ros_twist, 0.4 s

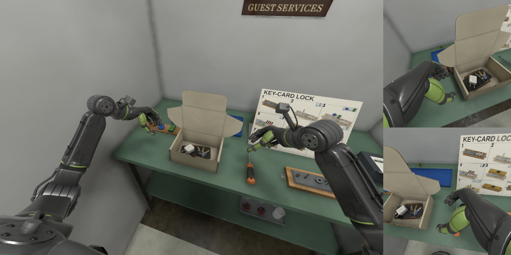R 536 -75 1042, -5 61 -79, 97 -15 -19, 60, tips 15 5 124, 23 80 125, 6 81 125, -10 40 66, -21 40 59. L 504 321 1040, 4 -48 -88, -100 -2 -4, 48, tips 15 -17 124, 21 -79 125, 4 -81 125, -12 -83 122, -27 -77 109. Base. Head 18 41. Camera 104 28 1453, 72 23 -66, 31 -95 0

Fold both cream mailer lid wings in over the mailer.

right_twist: {linear: {x: 0.179, y: 0.057, z: 0.097}, angular: {x: 0.09, y: -0.40, z: -0.30}}
right_gripper: {position: 0.045}
right_thumb: {thumb_x: -0.001, thumb_y: 0.014, thumb_z: 0.001}
right_index: {index_x: 0.000, index_y: -0.007, index_z: 0.000}
right_middle: {middle_x: 0.000, middle_y: -0.010, middle_z: 0.000}
right_ring: {ring_x: 0.000, ring_y: 0.000, ring_z: 0.000}
right_little: {little_x: 0.000, little_y: 0.000, little_z: 0.000}
left_twist: {linear: {x: 0.236, y: 0.041, z: 0.094}, angular: {x: -0.44, y: 0.00, z: 0.54}}
left_gripper: {position: 0.040}
left_thumb: {thumb_x: 0.000, thumb_y: -0.002, thumb_z: 0.000}
left_index: {index_x: 0.000, index_y: 0.005, index_z: 0.000}
left_middle: {middle_x: 0.000, middle_y: 0.004, middle_z: 0.000}
left_ring: {ring_x: 0.000, ring_y: 0.015, ring_z: 0.000}
left_little: {little_x: 0.000, little_y: 0.003, little_z: 0.000}
cmd_vel: {linear: {x: 0.000, y: 0.000}, angular: {z: 0.000}}
head: {pan: 0.00, tilt: 0.00}
